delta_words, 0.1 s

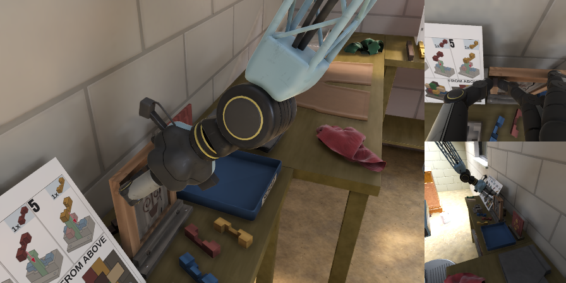R -141 387 499, -71 64 30, 39 0 92, 7, tips 0 -16 175, 30 112 168, 0 14 177, -30 111 168. Camera 603, -1 52 85, 100 1 0

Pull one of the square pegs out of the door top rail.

R right 8 near 3 tipaway 0 close 7t500521490i500494504m500468482r500494504
